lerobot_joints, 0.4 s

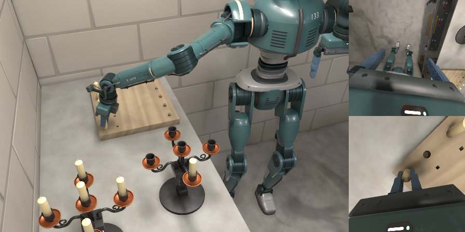R joints 88 42 117 70 83 50 -2, 172 -766 928, -8 -25 -96, -95 33 0, 19. L joints 117 12 -89 85 -64 99 -105, 417 -4 1257, 0 0 -100, 0 -100 0, 110. Torso joints 492. Base. Camera 1214 -563 1780, -77 7 -63, 10 99 -2
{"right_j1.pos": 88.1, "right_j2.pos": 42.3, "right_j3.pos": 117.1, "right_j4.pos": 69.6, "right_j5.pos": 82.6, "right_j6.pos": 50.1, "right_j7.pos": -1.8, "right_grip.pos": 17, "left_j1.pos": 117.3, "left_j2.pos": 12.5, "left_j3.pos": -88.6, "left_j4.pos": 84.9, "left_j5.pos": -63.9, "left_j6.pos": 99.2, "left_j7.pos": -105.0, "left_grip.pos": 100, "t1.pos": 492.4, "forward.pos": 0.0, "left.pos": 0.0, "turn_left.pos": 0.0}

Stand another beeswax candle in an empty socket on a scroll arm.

{"right_j1.pos": 94.8, "right_j2.pos": 36.8, "right_j3.pos": 111.4, "right_j4.pos": 75.4, "right_j5.pos": 81.4, "right_j6.pos": 53.0, "right_j7.pos": -6.1, "right_grip.pos": 0, "left_j1.pos": 117.3, "left_j2.pos": 12.5, "left_j3.pos": -88.6, "left_j4.pos": 84.9, "left_j5.pos": -63.9, "left_j6.pos": 99.2, "left_j7.pos": -105.0, "left_grip.pos": 100, "t1.pos": 492.4, "forward.pos": 0.0, "left.pos": 0.0, "turn_left.pos": 0.0}
